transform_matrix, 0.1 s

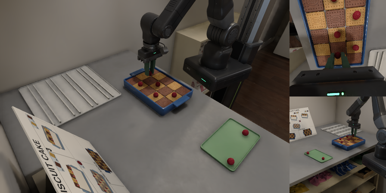R 472 -20 933, -1 1 -100, 98 21 0, 21. Base. Camera 885 628 1419, -40 -66 -64, -87 49 4
matrix: -0.213 0.977 -0.007 0.472 0.977 0.213 0.009 -0.020 0.010 -0.005 -1.000 0.933; gripper: 0.021
base: 0.000 0.000 0.000

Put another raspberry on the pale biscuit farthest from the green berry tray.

matrix: -0.214 0.977 -0.003 0.482 0.977 0.214 0.000 -0.053 0.000 -0.003 -1.000 0.921; gripper: 0.020
